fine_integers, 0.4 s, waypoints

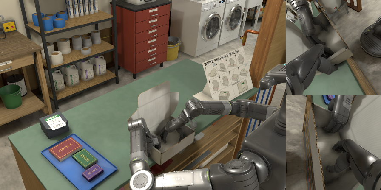R 485 1 881, -2 -7 -100, 65 76 -7, 67, tips 15 6 124, 21 86 126, 4 88 125, -13 89 122, -28 90 109. L 491 152 879, 0 13 -99, 1 99 13, 24, tips 15 -29 124, 21 -67 124, 4 -69 125, -13 -66 121, -27 -68 109. Base. Camera -196 867 1869, 61 -58 -54, -68 -73 1
48515,118,88051,10781,29400,-1137,6675,1450,555,12418,2055,8647,12597,442,8813,12516,-1255,8875,12161,-2757,9014,10880,49073,15237,87902,189,31317,1969,2354,1530,-2930,12386,2118,-6691,12433,403,-6877,12452,-1270,-6647,12115,-2707,-6806,10927,0,0,0

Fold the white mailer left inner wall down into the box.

48320,-208,86883,10882,29412,-1730,6624,1460,632,12418,2171,8740,12545,372,8832,12576,-1251,8906,12145,-2752,8983,10874,49088,15585,87500,222,31346,1900,0,1967,-6881,10518,2013,-4624,11743,399,-5763,12143,-1269,-6392,12112,-2707,-6593,10927,-13,-11,-1
